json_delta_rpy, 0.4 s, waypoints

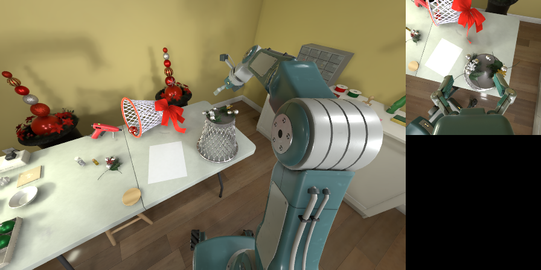R 620 75 432, 45 46 -77, 71 -71 0, 70. Base. Head 0 45. Camera 23 155 746, 71 0 -70, 0 -100 0

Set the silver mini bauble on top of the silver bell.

{"arm": {"position": {"x": -9.1, "y": -0.7, "z": 1.8}, "rotation": {"roll": 0.0, "pitch": 0.4, "yaw": 0.2}}, "base": {"forward": -0.1, "left": -0.1, "turn_left": 0.0}}
